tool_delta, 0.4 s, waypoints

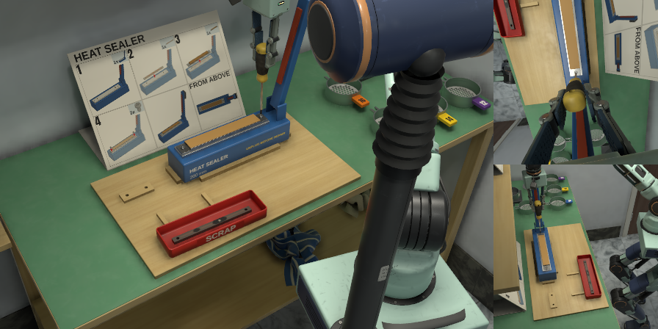R 56 781 1269, 1 100 0, -66 1 75, 31. Camera 1806, 1 66 75, 100 -2 0

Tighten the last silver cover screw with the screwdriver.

R499502500500500401469
